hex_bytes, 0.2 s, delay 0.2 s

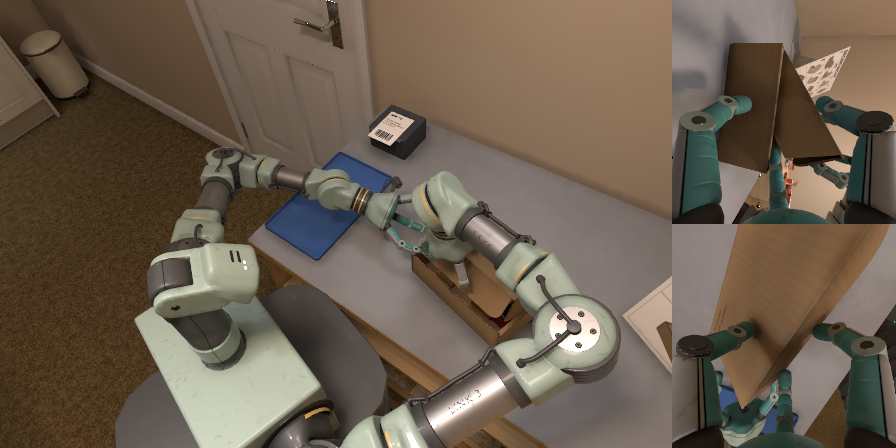R 133 833 519, 19 97 13, -79 23 -56, 75, tips 0 -46 146, 37 23 146, -40 25 146. L 93 884 635, 88 24 -40, 40 -84 38, 81, tips 0 48 146, 42 -25 147, -34 -35 146. Base. Camera 978, -11 79 60, 99 14 0

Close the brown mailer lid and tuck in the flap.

8008008008008008007378008008008008008008008008008008008008008008006D88008008008008008007E782080F800800800
